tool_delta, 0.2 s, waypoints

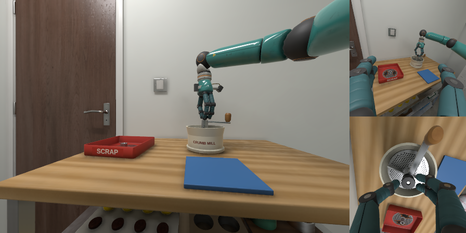R 128 -5 502, 0 100 0, 19 0 -98, 33, tips 0 -26 145, 12 25 147, -12 25 146. L -308 -177 145, 59 7 81, 81 -8 -58, 126, tips 0 75 145, 12 -74 147, -12 -74 147. Base. Head -25 0. Camera 141, 0 0 100, 100 0 0

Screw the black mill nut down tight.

R500500499500500448501t500500500i500500500m500500500 L500500500500500500500 B501500500 E500500
